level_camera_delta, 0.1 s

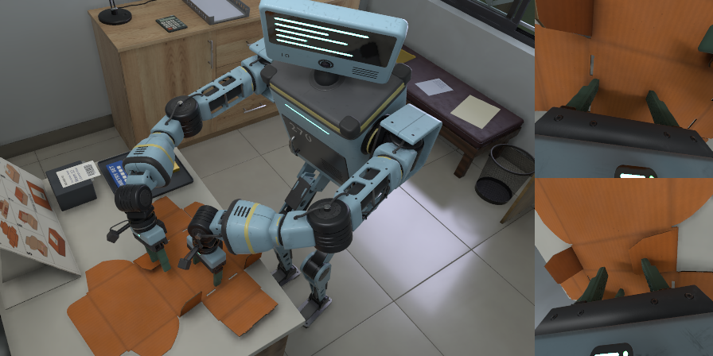R -218 1040 682, 28 92 -29, -62 40 67, 60. L -90 1066 677, -1 100 -1, -68 0 73, 83. Base. Camera 1081, 5 71 70, 100 -8 0

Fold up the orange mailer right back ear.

R498492503501500501499 L500519500500500500501
